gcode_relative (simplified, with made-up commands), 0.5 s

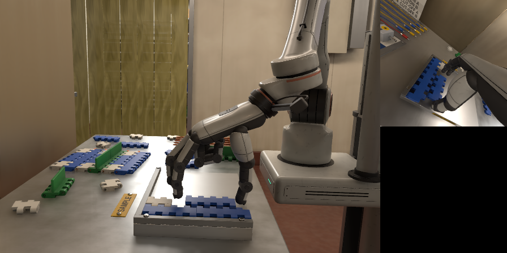R 365 414 54, 11 0 -99, 99 1 11, 105, tips 21 3 176, 34 129 178, 9 130 177, -14 60 82, -31 58 75. Base. Camera 379 1085 315, 4 -98 -19, -100 -5 2

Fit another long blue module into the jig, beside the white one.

G91 G1 X25.6 Y3.2 Z2.0 A0.1 B-2.2 C0.0 S104.3
M100 (thumb) -0.1 1.1 0.0
M100 (ring) 0.2 -2.5 7.6
M100 (little) 0.2 -1.7 1.8
